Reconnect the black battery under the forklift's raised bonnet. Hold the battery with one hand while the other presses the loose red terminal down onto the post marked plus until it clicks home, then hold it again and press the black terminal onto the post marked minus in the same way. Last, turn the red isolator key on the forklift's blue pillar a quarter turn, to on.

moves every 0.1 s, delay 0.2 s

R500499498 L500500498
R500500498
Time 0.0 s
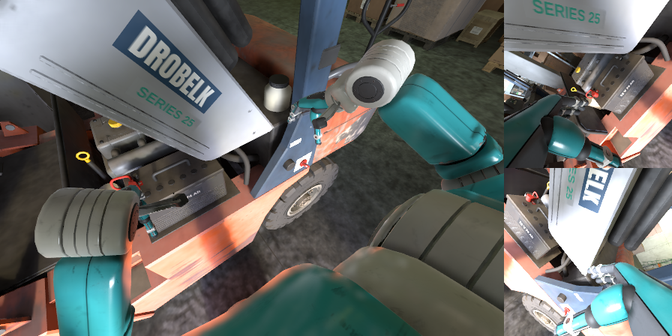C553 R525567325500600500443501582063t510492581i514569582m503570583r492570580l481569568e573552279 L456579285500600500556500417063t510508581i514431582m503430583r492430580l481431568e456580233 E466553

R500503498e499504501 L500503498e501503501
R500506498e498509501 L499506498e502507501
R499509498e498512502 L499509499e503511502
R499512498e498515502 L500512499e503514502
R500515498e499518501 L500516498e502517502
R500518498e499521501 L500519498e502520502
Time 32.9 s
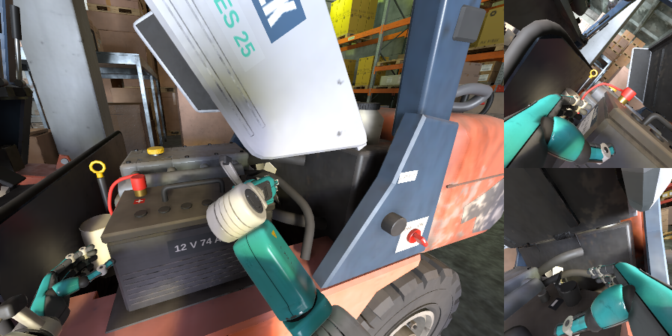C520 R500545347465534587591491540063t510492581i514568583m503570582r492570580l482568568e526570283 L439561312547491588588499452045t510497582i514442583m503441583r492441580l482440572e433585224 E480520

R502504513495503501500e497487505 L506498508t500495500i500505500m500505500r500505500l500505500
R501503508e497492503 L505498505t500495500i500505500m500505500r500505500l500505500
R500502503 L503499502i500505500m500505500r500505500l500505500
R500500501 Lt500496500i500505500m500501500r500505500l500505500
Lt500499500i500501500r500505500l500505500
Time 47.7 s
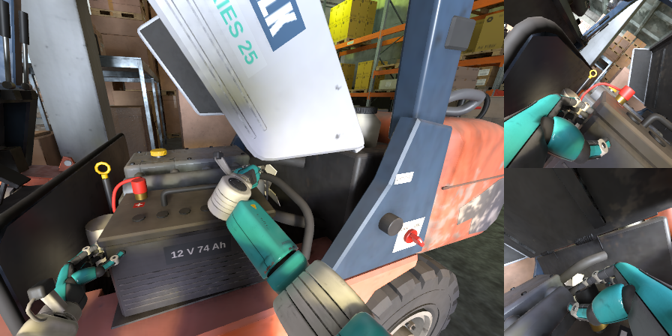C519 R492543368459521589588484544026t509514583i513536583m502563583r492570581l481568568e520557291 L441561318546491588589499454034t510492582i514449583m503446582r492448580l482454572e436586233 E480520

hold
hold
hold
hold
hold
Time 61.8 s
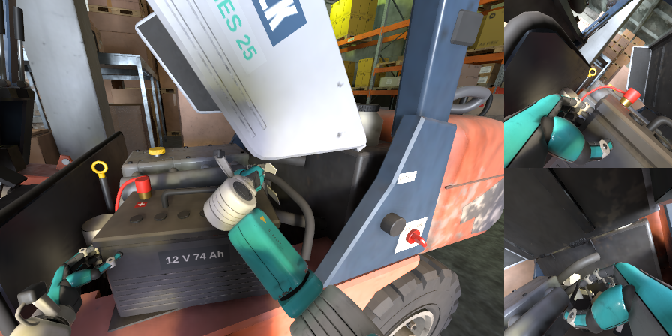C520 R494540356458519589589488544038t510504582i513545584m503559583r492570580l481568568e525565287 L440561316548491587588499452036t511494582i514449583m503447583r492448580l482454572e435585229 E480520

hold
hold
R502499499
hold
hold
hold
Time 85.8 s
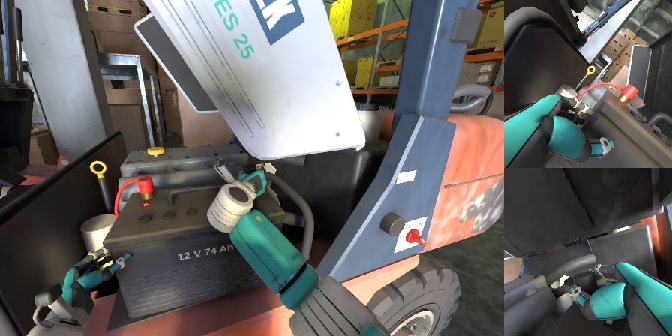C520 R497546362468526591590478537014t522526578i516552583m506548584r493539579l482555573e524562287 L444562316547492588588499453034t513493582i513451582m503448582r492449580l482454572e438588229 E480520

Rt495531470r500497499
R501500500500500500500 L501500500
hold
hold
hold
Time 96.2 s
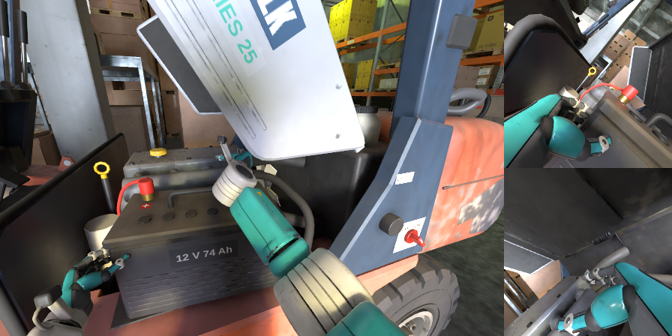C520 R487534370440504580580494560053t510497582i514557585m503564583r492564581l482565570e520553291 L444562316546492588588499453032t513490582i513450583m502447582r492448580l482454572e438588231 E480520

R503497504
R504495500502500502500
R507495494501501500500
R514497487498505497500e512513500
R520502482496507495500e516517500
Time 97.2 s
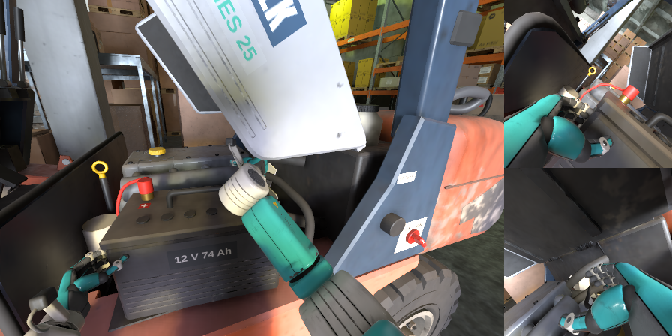C520 R496536361452513587586491550053t510500582i514562582m503562583r492563581l482563571e528561289 L444562315547492588588499453033t513491582i513450583m502447582r492448580l482454572e438588229 E480520

R505514496498503497500
R503507498
hold
hold
R501500497t499506500i500493500m500495500r500496500l500496502 L505500504
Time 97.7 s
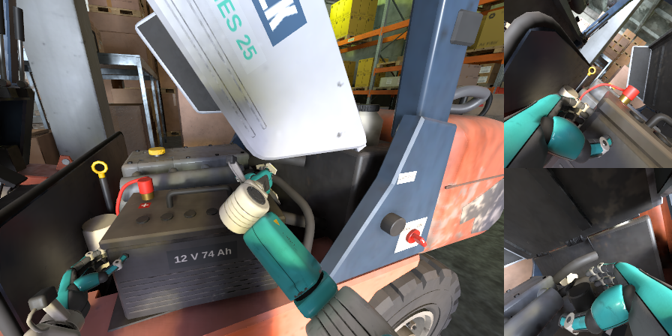C520 R499544359457519588588488545053t510500582i514562582m503562583r492563581l482563571e530566287 L444562315547492588588499453033t513491582i513450583m502447582r492448580l482454572e438588229 E480520

R501500495 L504500502r500501500
R502499496t500506500i500494500m500495500r500496500l500496501 L503500501t498488499
Rt500505500i500494500m500495500r500496500l500494500 Lm500505500
Rt500505500i500494500m500495500r500496500l500495500 L502499501r500502500
Rt500505500i500495500m500495500r500496500l500495500
Rt500505500i500495500m500495500r500495500l500495500 L503500501
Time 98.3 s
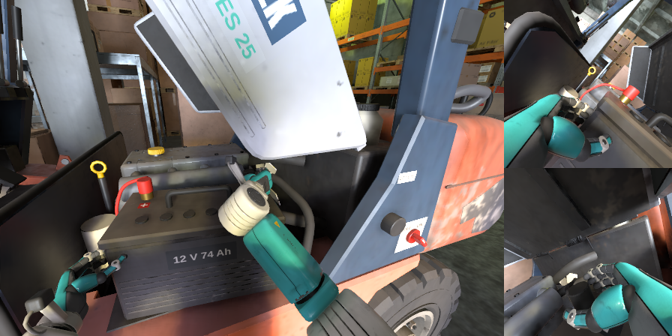C520 R498543357457519588588488545038t510507582i514554582m503556583r492558581l482557572e530567286 L444562314547492588588499453032t513490582i513449583m502447582r492448580l482454572e437588228 E480520

Rt500504500i500496500m500495500r500495500l500495500
Rt500504500i500500501m500495500r500495500l500495500
Rt500504500i500501500m500495500r500495500l500495500 Li500506499
Rt500501500i500499500m499500500r500492500l500496500
Rt501509498i500493499m500497499l500497500
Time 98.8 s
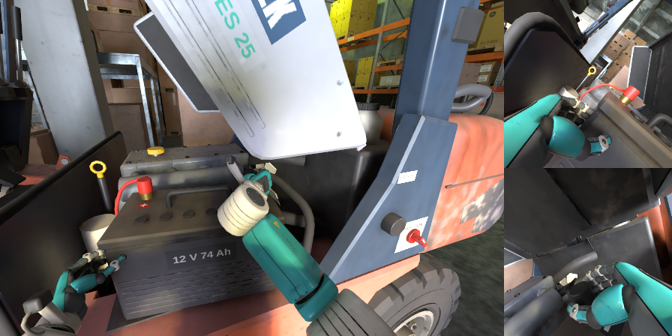C520 R498543357457519588588488545026t510513582i514549583m503548583r492550581l482548572e530567286 L443562314547492588588499453031t513490582i513450583m502447583r492449581l482454572e437588227 E480520

R501499499t502519495i500488498m500494498
R501498499t502524491i500486496m500492497r500495498
R501497499r500494498
R501496499t502524491i499485496m501491497l500498500
Rt503524491r500495499
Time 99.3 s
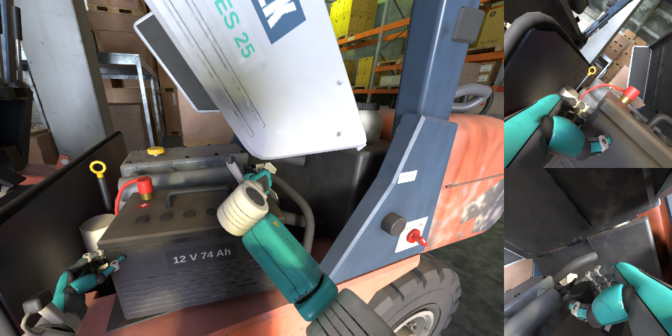C520 R498543357457519588588488545022t510515582i514548583m502547582r492545581l482544572e530566286 L443562314547492588588499453031t513490582i513450583m502447583r492449581l482454572e437588227 E480520

Ri500486496
hold
hold
Rt502513497i500493499m500496499r501497499 Lt499495500i500503500m500502500
Rt501500500i499500500m499500500r500499500 Lt500501500i500499500m500499500r500499500
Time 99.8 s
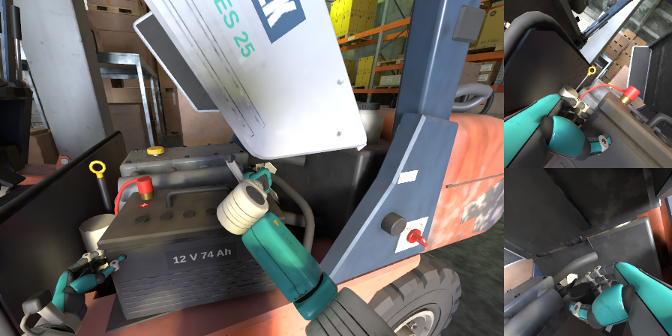C520 R498543356457519588588488545022t508515582i514547583m503547582r491545581l482542572e529566286 L443562313547492588588499453031t513490582i513450583m502448583r492449581l482454572e437588227 E480520

Rt500498500i499502500m500502500r500502500l500502500 Lt500502500i500498500m500498500r500498500l500498500
Rt500496500i500504500m501504500r500504500l500505500 Lt500504500i500496500m500495500r500495500l500495500
Rt501490500i500510500m501510500r500512499l500513500 L501499500t499510500i500489500m500490500r500490500l500488500
Rt502490500i501510500m500511500r500512499l499514500 Lt497513500i500487500r500490500l499484498
Rt502494500i500506500m500506500l500510500 Lt497509500i500492500l500488498
Rr501503500 Lt498502500i500498500
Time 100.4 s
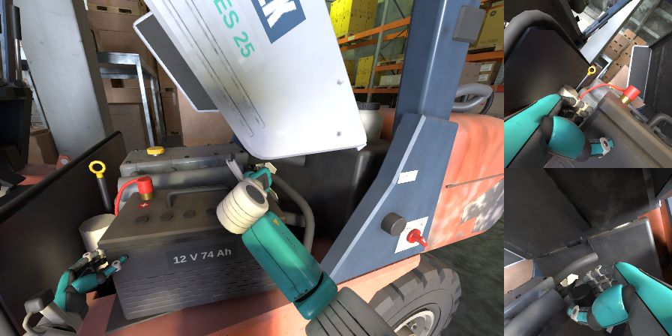C520 R498542356457519588588488545034t508509582i513553583m503552583r491551581l482548572e529566286 L444562314547492588588499453042t513495582i514444583m502442583r492443581l482448572e437588227 E480520

R501500498r501500500l501502499
R501501498 L500500497
R501501498500501500500 L498500494
R502501496 L496500489
R504500489499502501500l499502499 L492500484
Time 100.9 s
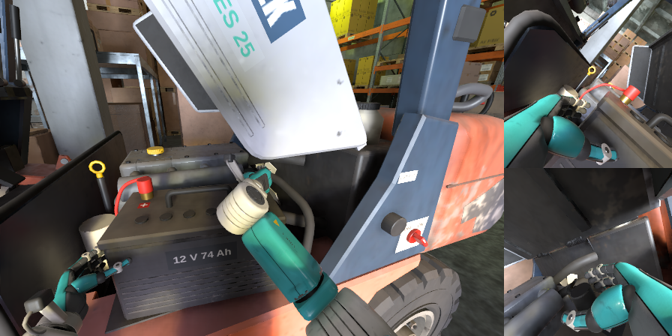C520 R498543356457519588588488545046t510503582i513559583m503558583r492559580l483558572e529566286 L444562313547492588588499453056t510502583i514436583m502437583r492437581l482436570e437588227 E480520

R507498478499503502500 L490500478
R510497467500504502500 L490500473
R512497458500505503500e508513493 L491499470
R513497453501506505500e508514492 L492497468
R513499449502505507500 L494496467
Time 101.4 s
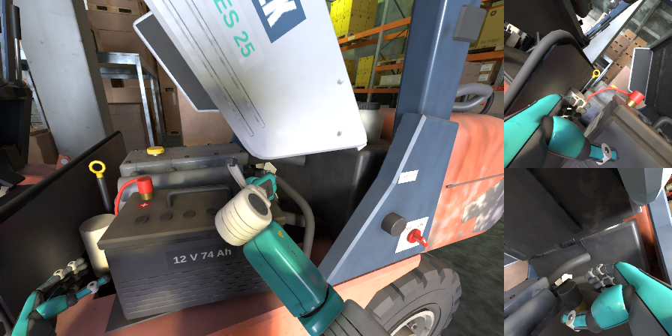C520 R501542348461519590591490541046t510503582i513559583m503558583r492559580l483557572e531570284 L439562304547492588588498453055t510502583i514436583m502437583r492437581l482436570e433587217 E480520

R516503452503503506500e502522484 L496496471
R522508460503502504500e504526479 L497496479
R530516474502502500500e517526476 L499497488
R538523488501501496500 L500499495
R544528496500499493500
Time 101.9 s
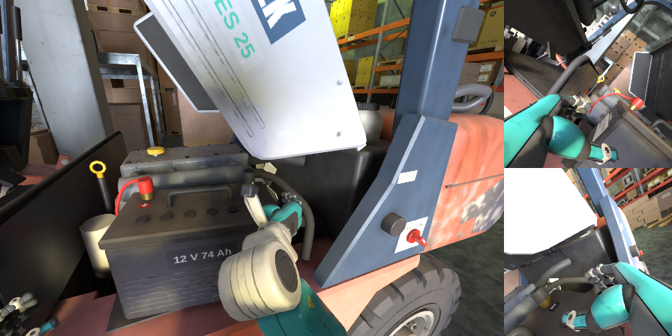C520 R509543324466512593594498535046t510503582i513559583m503558583r492559580l483557572e535581277 L436561290547492588588499453055t510502583i514436583m502437583r492437581l482436570e430584202 E480520

R546530499500499491500
R546530501501499491500 L501499499
R546530501501498491500e554490458
R546531500500498491500e547483458
R545531500500498492500e535482460
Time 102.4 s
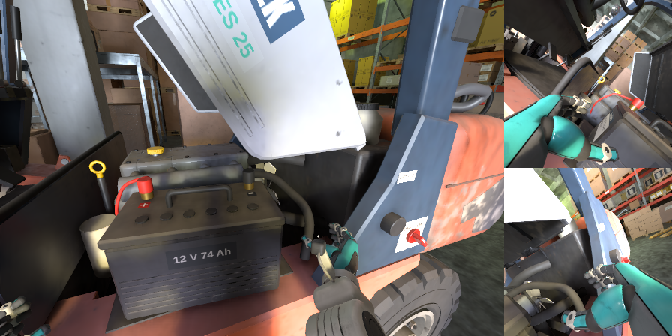C520 R531558321467515593592485535046t510503582i513559583m503558583r492559580l483557572e560588259 L436561288547492588588499453055t510502583i514436583m502437583r492437581l482436570e429584201 E480520

R546530501500499491500e523485465
R547528502500499490500e513489471
R548521505500498488500e505495478
R549512508500497486500e500500487
R550505511500497485500e500500498
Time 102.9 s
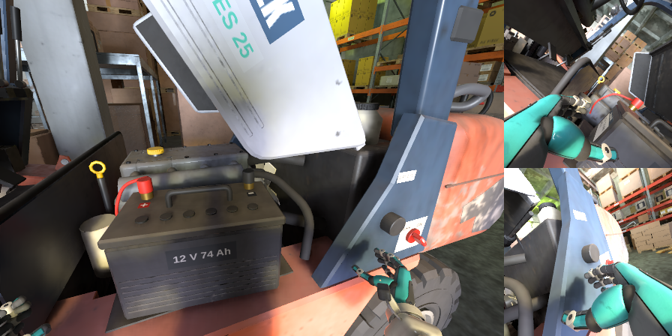C520 R556574323466520592587470538046t510503582i513559583m503558583r492559580l483557572e578580238 L435561289547492588588499453055t510502583i514436583m502437583r492437581l482436570e429584201 E480520

R551500514501497483500
R551497515501497483500
R550497514501497483500
R542498511500498486500
R529500507500499490500
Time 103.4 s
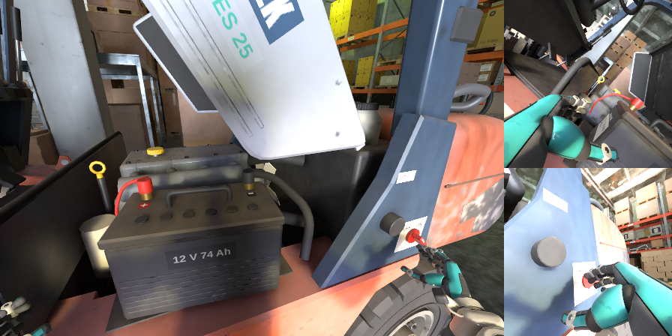C520 R583577329468528590573446542046t510503582i513559583m503558583r492559580l483557572e578580238 L435561289547492588588499453055t510502583i514436583m502437583r492437581l482436570e429584201 E480520

R517499504500499494500
R507499501
hold
hold
hold
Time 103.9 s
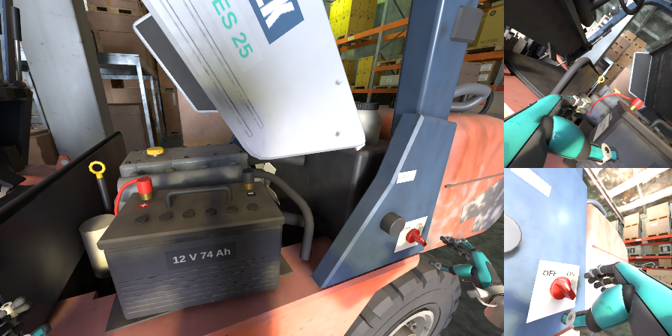C520 R598577333471533590562435544046t510503582i513559583m503558583r492559580l483557572e575581247 L435561289547492588588499453055t510502583i514436583m502437583r492437581l482436570e429584201 E480520

hold
R498499499
R497499499 L499500498
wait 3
R498499505t500505500i501498500m500495500r500495500l499497500
R497499513l499497500 L499499499
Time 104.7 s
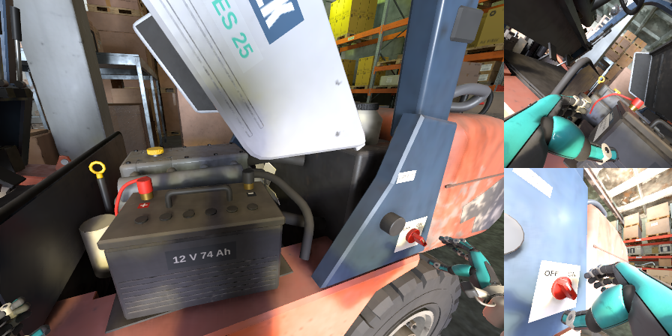C520 R597577333471533590562435544046t510503582i513559583m503558583r492559580l483557572e575582246 L435561288547492588588499453055t510502583i514436583m502437583r492437581l482436570e429584201 E480520

R496501518i500498500m500495500r500495500l499498499
R496502518t500504500i500498500m500495500r500495500
R497501514t500504500i500497500m500495500r500495500
R498500509500499500500t500504500m500495500r500495500l500498499
R498500504t500504500i500497500m500495500r500495500l500495500
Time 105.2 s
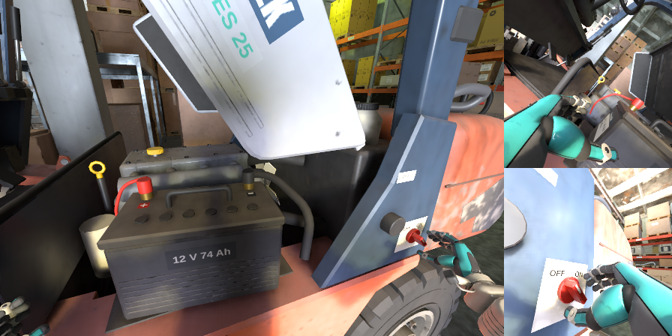C520 R596578341471533590562435544036t510508582i514556583m503552583r492553580l482553573e573581254 L435561288547492588588499453055t510502583i514436583m502437583r492437581l482436570e429584201 E480520

R499499501t500504500i500497500m500495500r500495500l500494500
Rt500504500i500496500m500495500r500495500l500494500
Rt500505500i500495500m500495500r500495500l500495500
Rt500505500i500494500m500495500r500495500l500495500
Rt500505500i500497500m500495500r500495500l500495500
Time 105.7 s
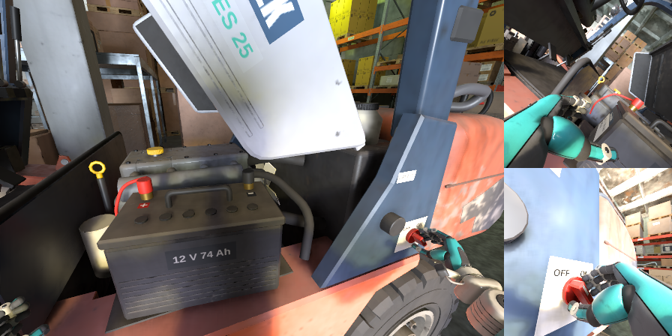C520 R595578344470533589562435545024t510514582i514552583m503544583r492544580l482547572e571580257 L435561288547492588588499453055t510502583i514436583m502437583r492437581l482436570e429584201 E480520

Rt500505500m500499500r500495500l500495500
Rt500505500i500498499r500499500l500495500
Rt500505500r500500499l500495500
Rt500505500r500500499l500495500
R499500499500500501500t500504499i500496500m500497499r500498499l500501500
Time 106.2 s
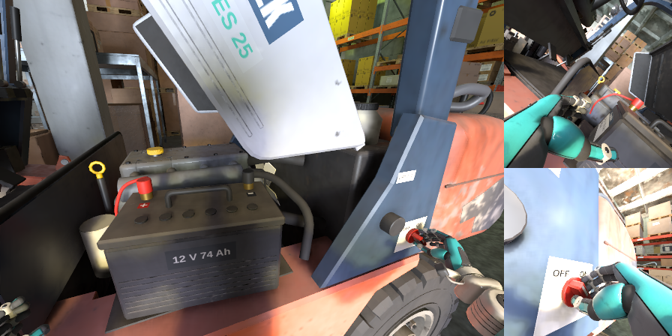C520 R595578344470533590562435544014t510522582i514550583m503541583r492540581l482539572e571580258 L435561288547492588588499453055t510502583i514436583m502437583r492437581l482436570e429584201 E480520

R500500499500499506500t502516493i500489498m500493497l500504500
R500499499499498512500t504527484i499482495m500490495r501496498 L500500499
R501500499498497518500t505531479i499478492m500488494r501494498
R501500499498496523500i499479493m500489495
R502500500498496526500i499490496m500486494l500499500
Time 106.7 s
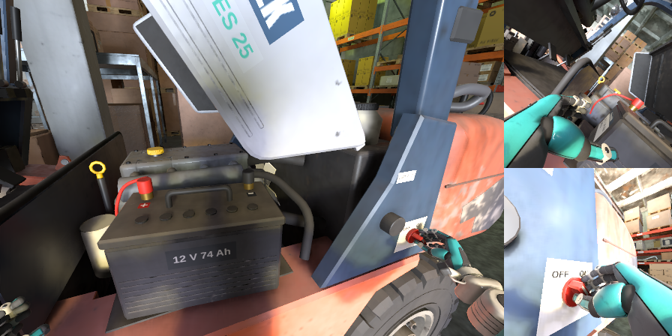C520 R595578344466531589567441546011t510524582i514550583m503541583r492541580l482539572e573579257 L435561289547492588588499453055t510502583i514436583m502437583r492437581l482436570e429584201 E480520

R501500500499496526500i499493498
R501500499499497526500i500492497
R501501499499497526500i500489495e507490500
R501500500499498526500
R500500499499500526500
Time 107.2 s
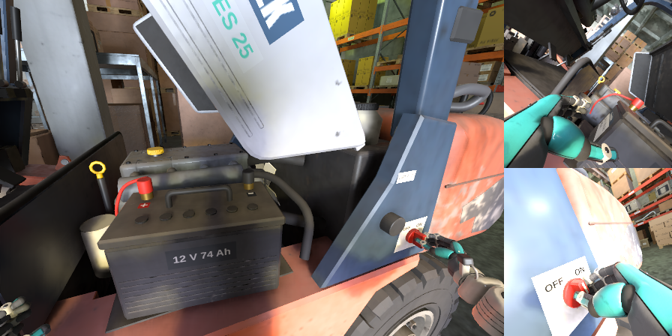C520 R596578344450514585582477552004t511526582i513541581m499539583r492538579l482539572e576575257 L435561289547492588588499453055t510502583i514436583m502437583r492437581l482436570e429584201 E480520

R500500499499500526500t502529480i501488495r500499500
R500500499500501526500e505492500
R500500499500502526500
R499500499499502526500
R499500499499503526500t501529480
